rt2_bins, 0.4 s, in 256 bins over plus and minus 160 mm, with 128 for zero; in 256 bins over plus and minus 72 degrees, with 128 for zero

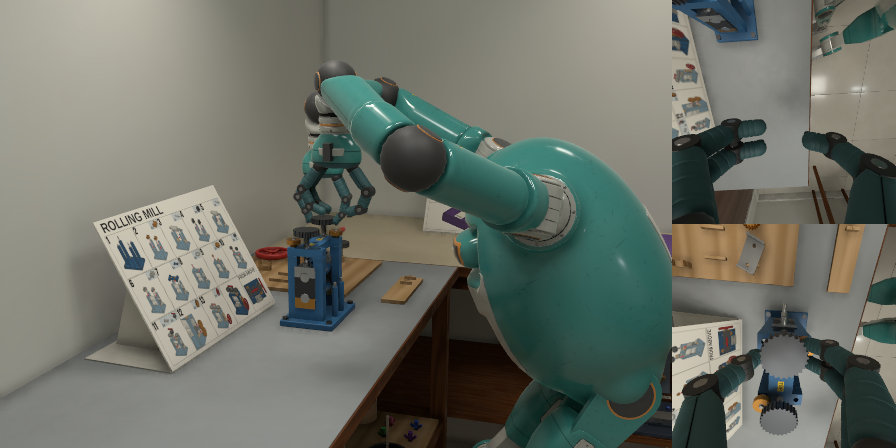R 461 -96 1010, 0 -2 -100, -99 14 0, 43, tips 0 -31 145, 12 28 147, -12 29 146. L 410 209 1076, 0 1 -100, -93 36 1, 34, tips 0 26 130, 12 -25 130, -12 -25 130. Base. Camera 313 1593 1369, 7 -97 -22, -100 -7 -1

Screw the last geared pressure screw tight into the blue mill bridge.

0 128 128 128 128 127 39 199 128 126 128 128 131 129 128 132 129 128 128 128 128 128 128 185 128 128 128 128 128 128 128 128 128 128 128 128
